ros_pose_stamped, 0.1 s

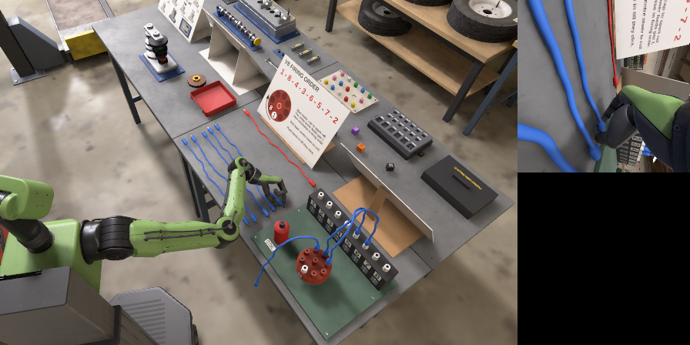R 298 -702 832, -73 -28 -63, 36 -93 0, 9, tips 15 29 124, 15 63 125, 6 43 75, -10 40 66. Base. Camera -457 -487 2113, 58 -10 -81, -16 -99 0
pose: {position: {x: 0.2983, y: -0.7015, z: 0.8319}, orientation: {x: 0.887, y: 0.167, z: -0.424, w: 0.080}}
gripper: {position: 0.0090}
thumb: {thumb_x: 0.0148, thumb_y: 0.0294, thumb_z: 0.1241}
index: {index_x: 0.0154, index_y: 0.0634, index_z: 0.1254}
middle: {middle_x: 0.0058, middle_y: 0.0434, middle_z: 0.0749}
ring: {ring_x: -0.0100, ring_y: 0.0404, ring_z: 0.0657}
base: {forward: 0.0000, left: 0.0000, turn_left: 0.000}

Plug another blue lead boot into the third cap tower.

pose: {position: {x: 0.2979, y: -0.7012, z: 0.8318}, orientation: {x: 0.886, y: 0.166, z: -0.424, w: 0.080}}
gripper: {position: 0.0083}
thumb: {thumb_x: 0.0152, thumb_y: 0.0300, thumb_z: 0.1238}
index: {index_x: 0.0151, index_y: 0.0631, index_z: 0.1254}
middle: {middle_x: 0.0057, middle_y: 0.0433, middle_z: 0.0748}
ring: {ring_x: -0.0100, ring_y: 0.0404, ring_z: 0.0658}
